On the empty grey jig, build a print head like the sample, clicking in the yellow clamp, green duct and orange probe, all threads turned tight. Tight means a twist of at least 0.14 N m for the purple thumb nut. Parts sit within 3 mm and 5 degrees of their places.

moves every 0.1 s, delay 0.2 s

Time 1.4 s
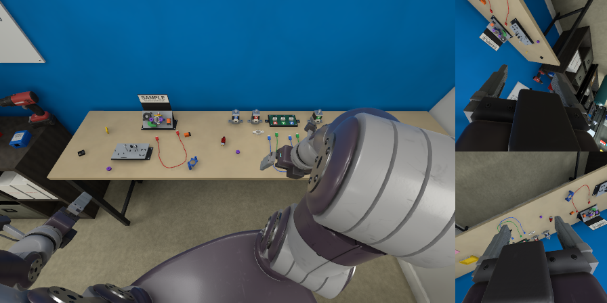C552 R540629332479593530404474511094e529530267 L388637305475560576428540444094e426539250

hold
R500502500 L500502500
R500508500e500509500 L500508500e500509500
R500517500e500518499 L500516500e501517500
R500523500e500522501 L500523500e499523500
R501525500e502521503 L501525500e496524502
R500524500e501521503 L501524500e497523502
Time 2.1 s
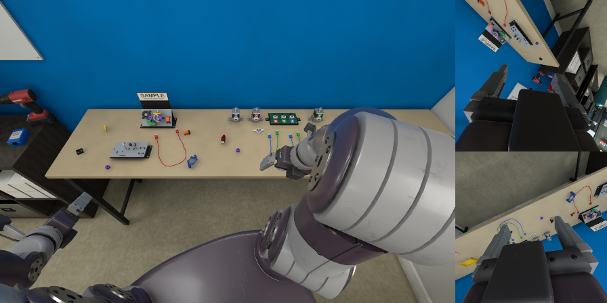C552 R539630332479593530404475511094e530530268 L388638305475560576428540444094e425539251

R500521500e500521500 L500521500e500521500
R501520500e500521500 L500520500e501521500
R501519500e499521499 L500519500e501520499
R500514500e497521495 L500514500e506517497
R500507500e497513495 Le506509497
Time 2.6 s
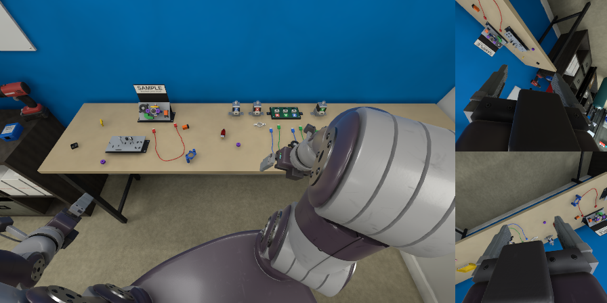C552 R540631332479593530404474511094e530530269 L388638305475560576428540444094e424540251

L501501499
hold
R500500500 L500500500
hold
hold
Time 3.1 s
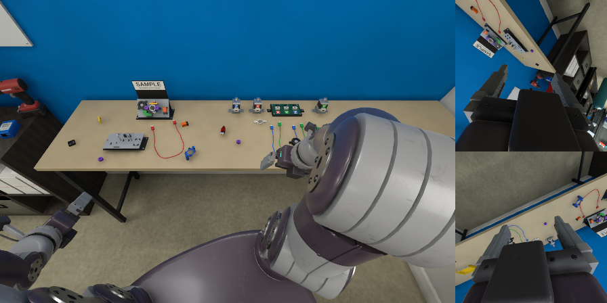C552 R540629332479593530404474511094e529531267 L388637305475560576428540444094e426539250

B503502500
B509506499
B517510497
B524514496
B530518495
B536522494
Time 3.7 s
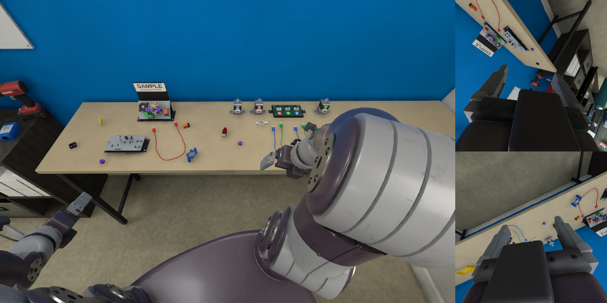C552 R539629332479593531404474511094e528531269 L388636305475560576427540444094e425539251

B542525493
B547528493
B551530492
B554532492
B557534491
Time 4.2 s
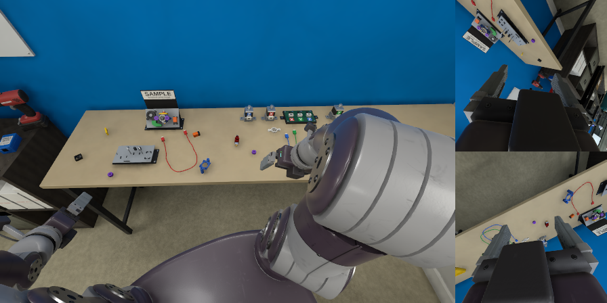C552 R539629332479593531404474511094e532531266 L388637305475560576428540444094e428539248

B559535491
B559535491
B559535491
B559535490
B558535491
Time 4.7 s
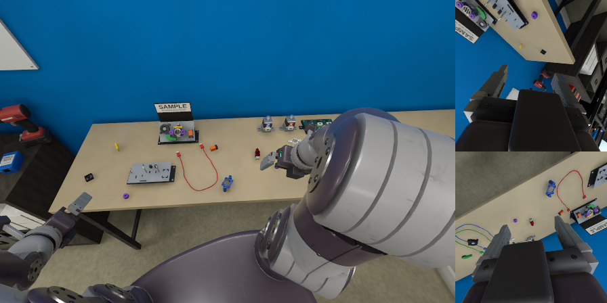C552 R540629332479593530404475511094e529531267 L388637305475560576428540444094e426539250

B555533491
B552531492
B547528493
B542525493
B537522494
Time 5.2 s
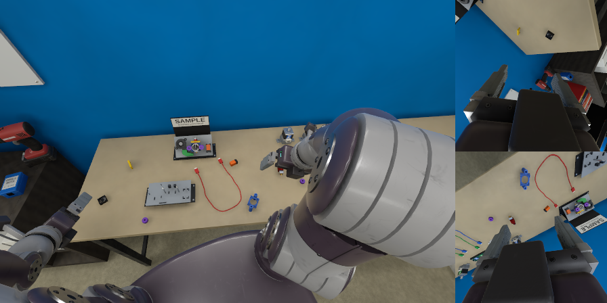C552 R540629332479593530404475511094e530531267 L389637305475560576428540444094e427539250

B532519495
B525515496
B518511497
B511506498
hold
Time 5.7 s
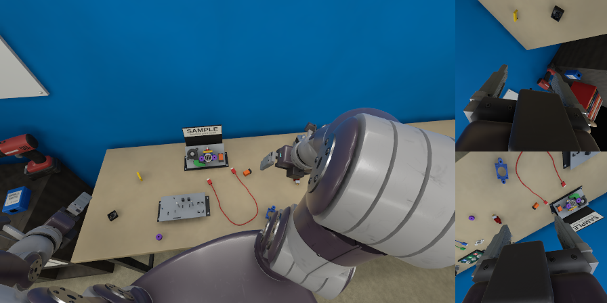C552 R540629331479593530404475511094e530531266 L389637304475560576428540444094e427539249

hold
hold
hold
hold
hold
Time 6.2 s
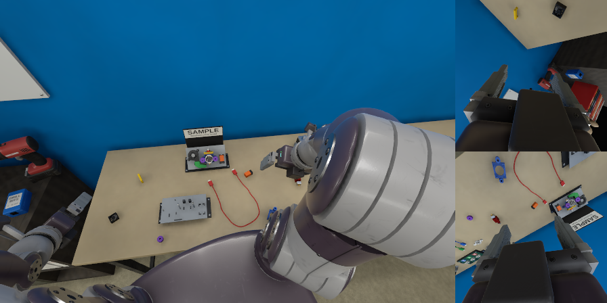C552 R539629332479593530404474511094e529530268 L388637305475560576427540444094e425539251

hold
hold
R502501500500499500460 L500500500500499500500
R506506503501494497460 L496503501498493499500
R511513507503488493460 L492507502497486497500
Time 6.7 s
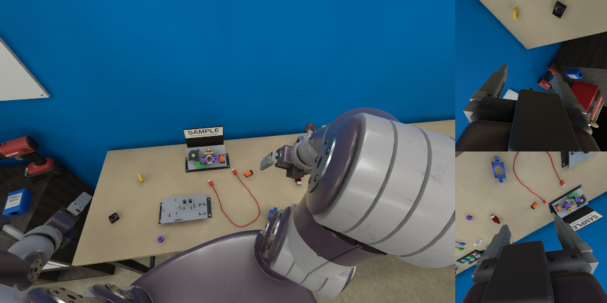C552 R540630332479593530404475510082e529530268 L388637305474560576428540444094e426539250

R517517511504479490478 L489510502496477496500
R522518512504472487500 L487511501496470495500
R524518513504467485500 L489511499496468489500e508499514
R525517513503462483500 L493512499495469478500e500495514
R523515512503462484500 L495513500495472473500e495495513
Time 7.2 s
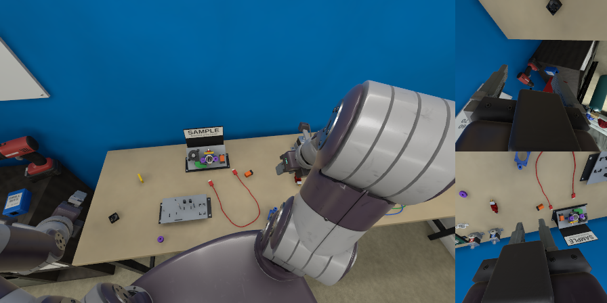C552 R549638337485595528406494467032e536531281 L382642305453569555464542417094e429540255

R519512510502466487500 L496510500495476476500
R517509509501471489500 L497508499495480479500
R515508507500475491500 L498505500496483482500
R511506505500482494500 L499503500497487487500
R507504503500487496500 L499504499496490492500
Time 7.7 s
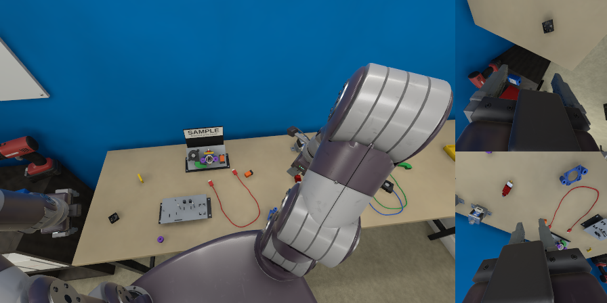C552 R560645343491597523443513419032e543535293 L380647306469590530522538410094e425538261

R506504502500489496500 L498504498496491493500
R507504502500489496500 L499503498497491493500
R507503503500489497500 L500502499498492493500
R506504503500489497500 L500502499497492493500
R506504503500489496500 L500502499497491493500
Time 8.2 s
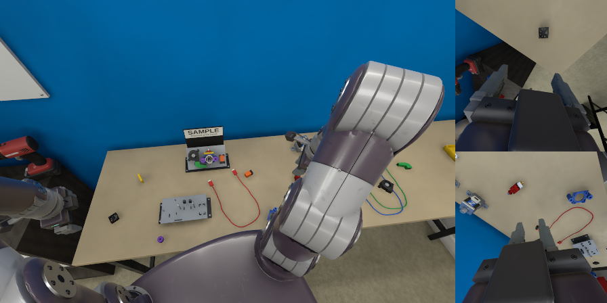C552 R563648345492598520465516408032e546537297 L380649305479596520543527414094e421539265

R510508504500481495500 L498504500495485490500
R516514507499467492500 L497507500490475484500
R520520510498458490500 L497509502496468482500
R519524510497455491500 L495509508512465488500
R516525507497457492500 L493508509522467493500
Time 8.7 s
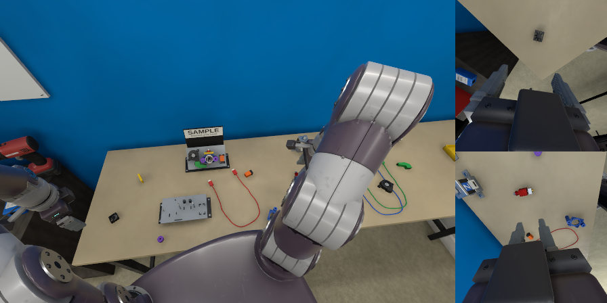C552 R570654349495599515515516402032e552542305 L379653306498600506576505436094e413544271

R514523504498461494500 L493505506524470494500
R511522502498463495500 L492504505523473494500
R509525502497461495500 L491505506522474492500
R507530503497457495500 L490506507522475489500
R505534502497458496500 L490505506518480491500
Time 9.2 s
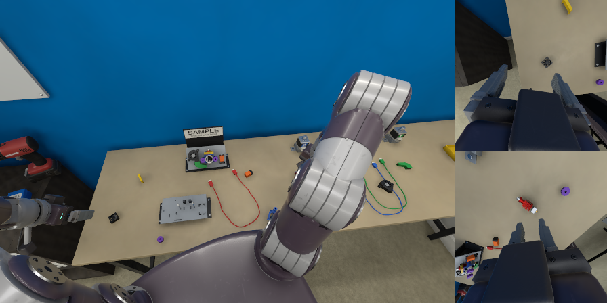C552 R577668352498600507581506441032e559552317 L375657311499589546599506490094e408549264

R504534501497463497500 L492504503512488495500
R503528499497473498500 L497502501506494498500
R501519499498483499500 Le484494505
R500510499500492500500 L500499498501500500500
hold
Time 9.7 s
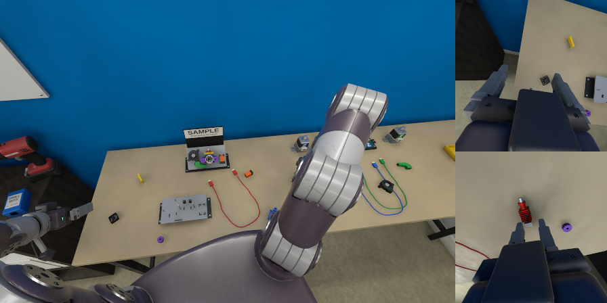C552 R579685353500600500600500499032e564565326 L372658313495578562599496512094e404554261

hold
hold
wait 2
L501499499
R500498498
L501499498
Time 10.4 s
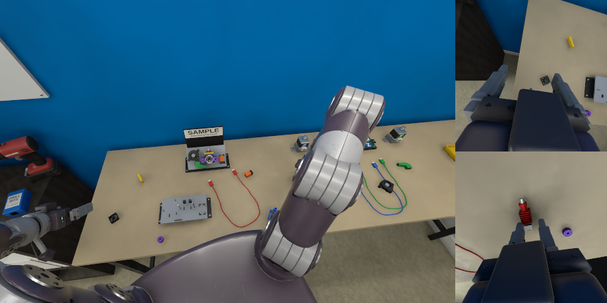C552 R579685353500600500600500499032e564565327 L372658313496578563599496512094e404554261

hold
hold
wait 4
R496496495500499499500
R493494491
R495501493
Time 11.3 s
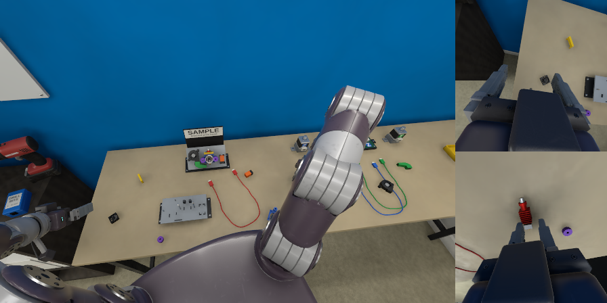C552 R579685352500600500600500499032e563564326 L372658313496578563599496512094e405554261

R499510497
R501513499
R501511500 L501499500
R500506499
hold
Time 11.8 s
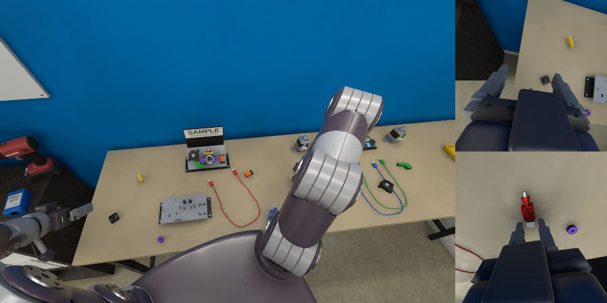C552 R577688350500600500600500500032e564567327 L372658313496578563599496512094e405554261

hold
R500499499500500500468
hold
hold
hold
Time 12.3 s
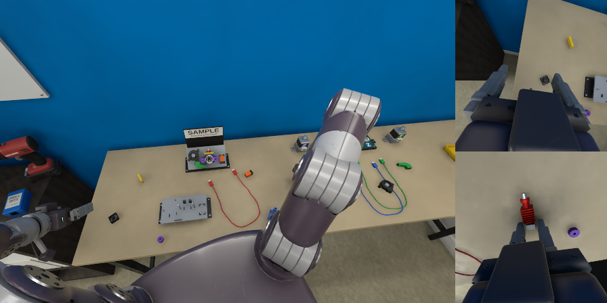C552 R577689350500600500600500500017e564567328 L372658313496578563599496512094e405554261

R500498500
R499493501
R496485503
R481479508500499500500
R464475512
R452476508500499500500
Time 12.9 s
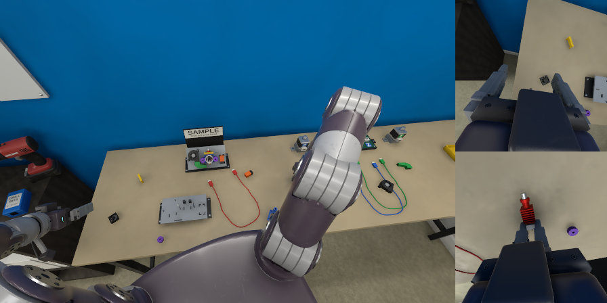C552 R575685351500600500600500500017e560563327 L372658313496578563599496512094e404554261

R445479501500498501500
R441482494
R441484490500498501500
R441486488
R441487487499498501500
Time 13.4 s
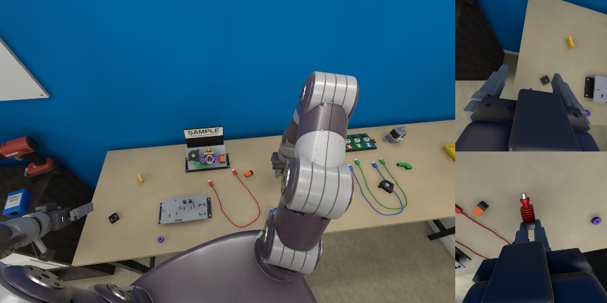C552 R548674353502600500600498503017e540553322 L372658313496578563599496512094e405554261

R441488485499498502500
R442489483500498502500
R442490482500498501500
R442490481499498501500
R442491479499498502500
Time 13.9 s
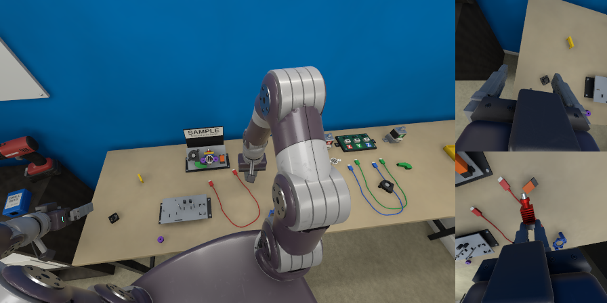C552 R513667345502600500600498507017e521548314 L372658313496578563599496512094e405554261

R443493478
R444494476500498502500
R444495474
R446498472499498501500
R449500469
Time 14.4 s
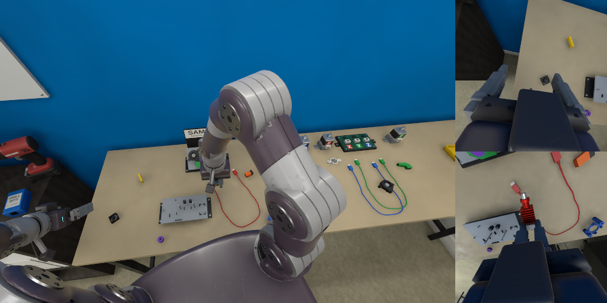C552 R485664335501600501600499510017e506547306 L372658313496578563599496512094e405554261

R458504468499499501500
R469508469
R483508476
R495507484
R500504492500499501500
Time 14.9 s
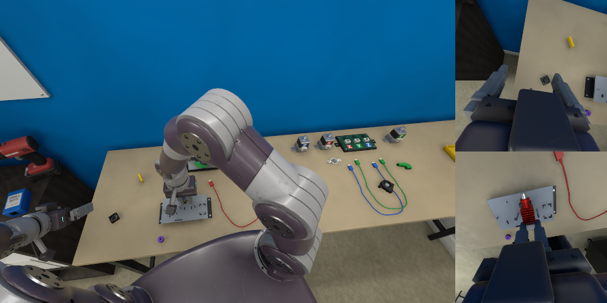C552 R463666319502600500599498512017e494550299 L372659313496578563599496512094e406554261

hold
hold
hold
hold
hold
R503499500
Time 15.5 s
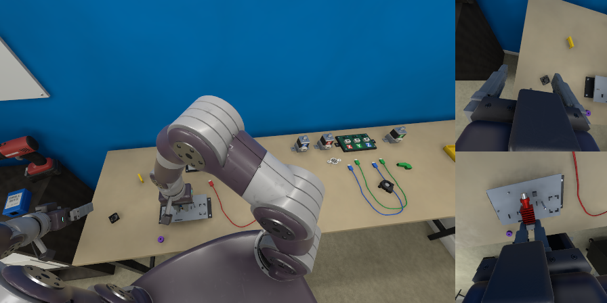C552 R462667316501600500599499512017e494551298 L372658313496578563599496512094e405554261

hold
hold
hold
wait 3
R504504501500501501500
R505510502
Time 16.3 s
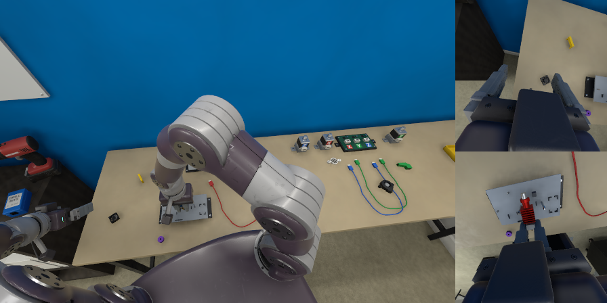C552 R462667316501600500599499512017e494551298 L372658313496578563599496512094e405554261

R505514502500500501500
R503516501
R501515500
R501511499
R502505499
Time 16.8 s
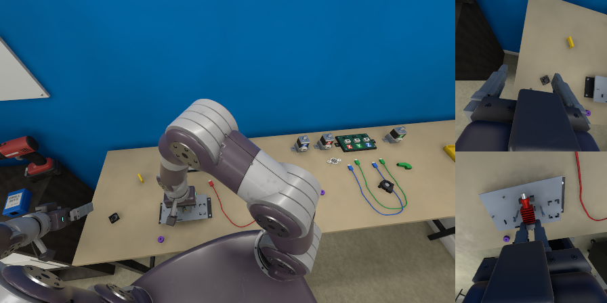C552 R463675317500600500599500512017e491555301 L372658313496578563599496512094e405554261

hold
R501499500
hold
hold
hold
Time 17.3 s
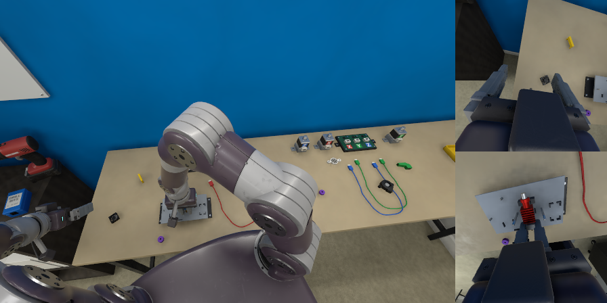C552 R463676317500600500599500512017e490556302 L372659313496578563599496512094e405554261

hold
R502499499
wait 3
R501500499
R502500498501501501500
R502500497
R501501498
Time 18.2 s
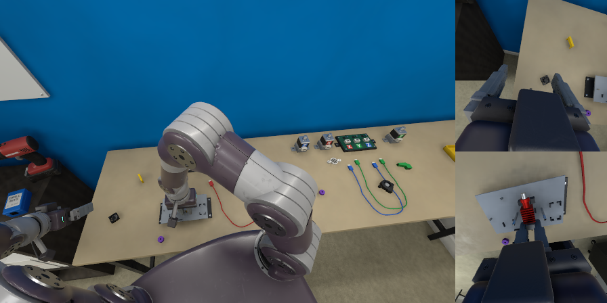C552 R464677317499600500599501511017e490556301 L372658313496578563599496512094e405554261

R501503499
R501504500
R501503501
R502503501
R502503501
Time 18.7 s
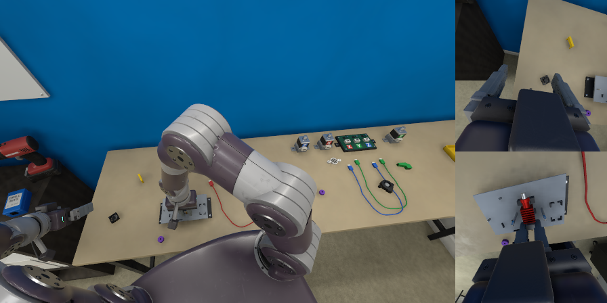C552 R463678317499600501599501511017e489557302 L372658313496578563599496512094e405554261

R501504500
R501504500
R501504500
R501499500
hold
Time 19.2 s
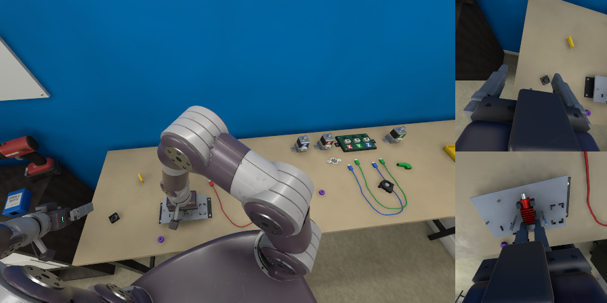C552 R463681317499600501599501511017e488559303 L372658313496578563599496512094e405554261

hold
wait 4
R501500500
R501501500
R501502500
R501503500
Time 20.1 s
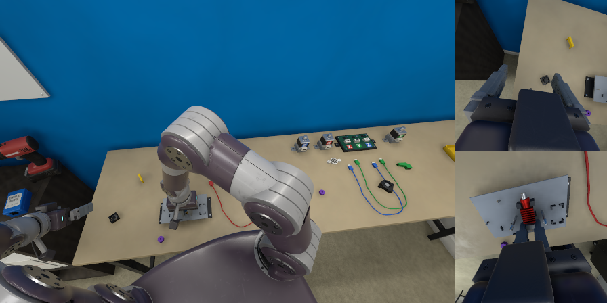C552 R463681317499600501599501511017e488559303 L372658313496578563599496512094e405554261

R501503500
R501502500
R501502500
R501504500
R501499500
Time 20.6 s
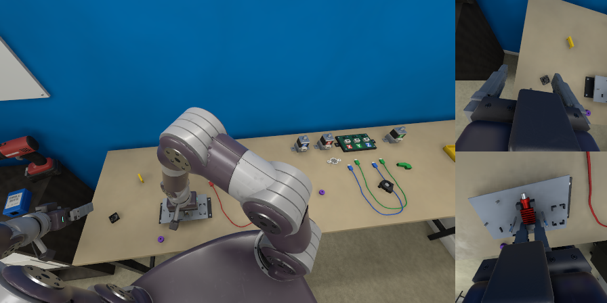C552 R463682317499600501599501511017e487560303 L372658313496578563599496512094e405554262

hold
hold
hold
hold
hold
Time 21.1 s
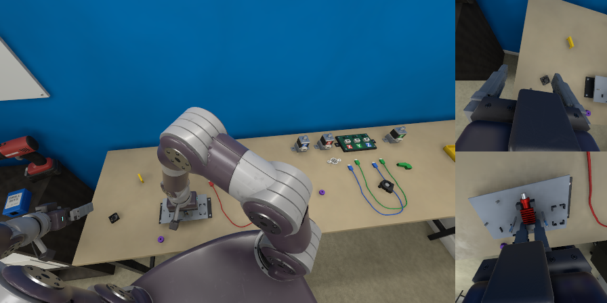C552 R463682317499600500599501511017e487560303 L372658313496578563599496512094e405554261

R501500500500500500510
R501500500500500500508
hold
R502499499
R502496499
R501489499
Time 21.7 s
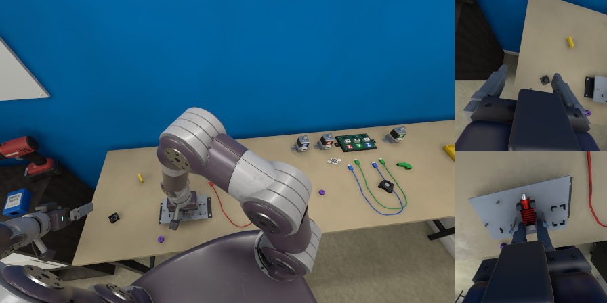C552 R463682317499600500599501511025e487560303 L372658313496578563599496512094e405554261

R501482499
R502474499
R502472499
R501478500
R501487500
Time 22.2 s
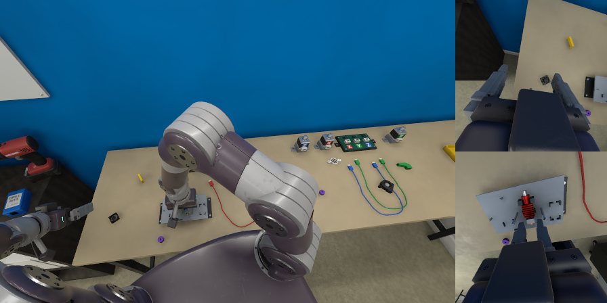C552 R463673317499600501599501511025e493553300 L372658313496578563599496512094e405554261

R501494500
hold
hold
R508498505501501500500 L506501505499502500463
R516497512503503501500 L512504512496506499500
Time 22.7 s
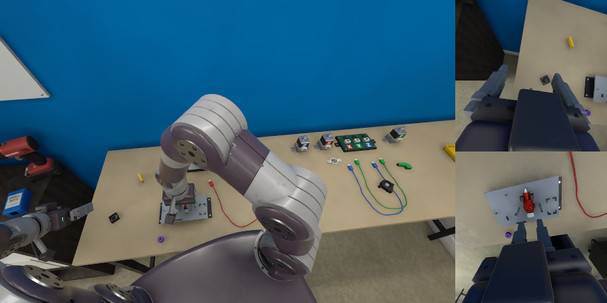C552 R463668317499600501599501511025e495551299 L372658313496578563599496512094e405554261

R529495522505506501500 L521508524491513499500
R540493532508510500500 L528511533487520499500
R547492538511515499500 L533513539484526500500
R551491540514517499500 L535513542482530500500
R553490540515518497500 L536512542481533501500
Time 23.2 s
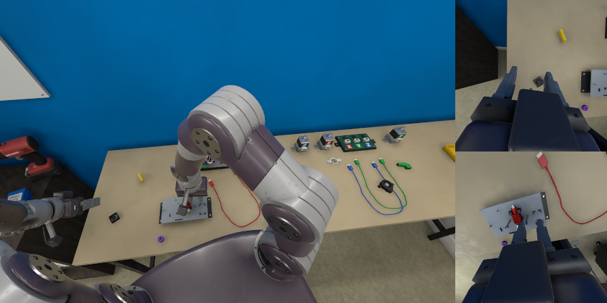C552 R480665331499599512600502496025e505547302 L384664327513588545598494483057e405556276

R553490541515519495500 L534513539481533503500
R553489541514519494500e521506500 L530515538486531510500
R554489540514519493500e514503506 L526517539491529517500
R554489539514519492500e511503510 L522520534495524517500
R554489539514519491500e509506513 L517522526497518513500
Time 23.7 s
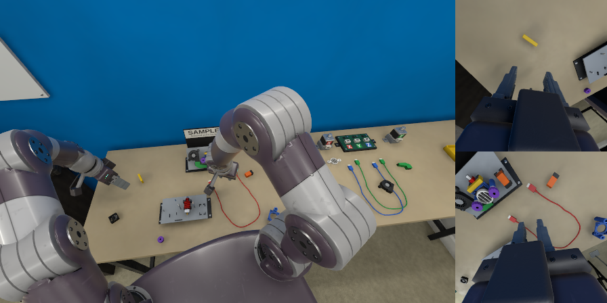C552 R505661350512594532594500466025e518548301 L399671348517598507577491436057e415569302

R554488539513519491500e509510513 L509518514499511508500e511514511
R552487537512518491500 L503513504500505504500e504510508
R547489531509514491500 L500507500e501506504
R539491526506510493500 Le499503501
R528493519504507495500 L500499499501500500500
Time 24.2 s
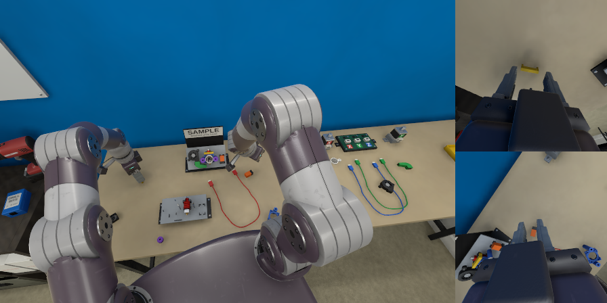C552 R533656371537582543577498436025e524552308 L405681358500600499560500420057e422577309

R518495512502504497500
R508497505501502498500 L500499498
hold
hold
R500499499
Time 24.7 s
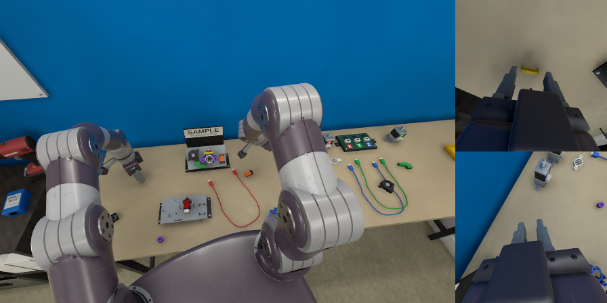C552 R544654378546578542571496429025e526554312 L405681358500600500560500420057e422577309

hold
hold
L499499499
R499499498
hold
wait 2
